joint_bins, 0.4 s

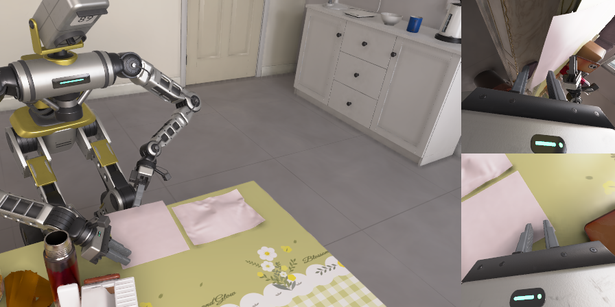R joints 38 27 -49 78 -111 46 -34, 556 -65 16, 40 63 -67, 85 -53 0, 22. L joints 17 54 -69 122 -4 -27 -24, 352 78 4, 57 -61 -55, 60 -15 79, 36. Torso joints 106. Camera 1303 -390 846, -63 58 -51, 64 76 8

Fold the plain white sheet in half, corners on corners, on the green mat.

128 128 128 128 128 128 128 51 130 127 128 126 130 130 127 84 128
